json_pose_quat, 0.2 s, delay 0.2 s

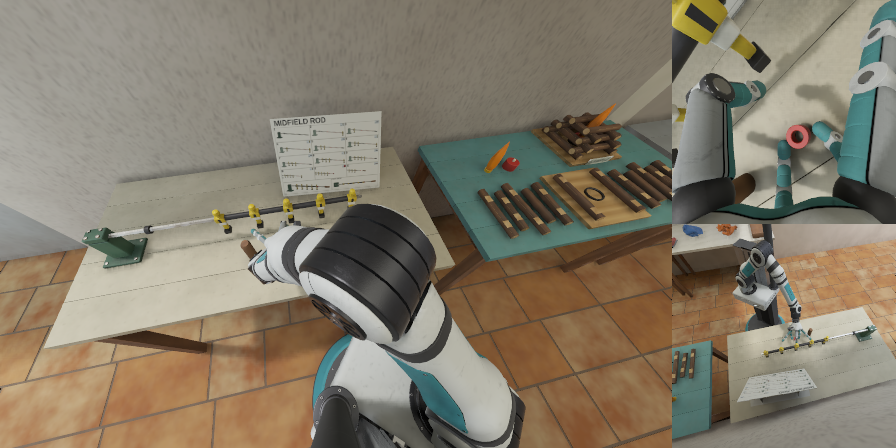R 262 563 858, 61 34 -72, -63 -35 -69, 74, tips 0 -44 147, 109 -35 133, 27 37 147, -26 37 146, -113 -36 129. Base. Camera 2 224 1563, 48 26 -84, 48 -88 0
{"arm": {"position": [0.262, 0.563, 0.858], "rotation": [0.323, -0.800, 0.468, -0.190], "gripper": 0.074, "thumb": [0.000, -0.044, 0.147], "index": [0.109, -0.035, 0.133], "middle": [0.027, 0.037, 0.147], "ring": [-0.026, 0.037, 0.146], "little": [-0.113, -0.036, 0.129]}, "base": [0.000, 0.000, 0.000]}

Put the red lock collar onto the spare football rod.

{"arm": {"position": [0.260, 0.562, 0.856], "gripper": 0.044, "thumb": [0.000, -0.030, 0.147], "index": [0.112, -0.036, 0.129], "middle": [0.019, 0.026, 0.147], "ring": [-0.019, 0.027, 0.146], "little": [-0.113, -0.036, 0.130]}}
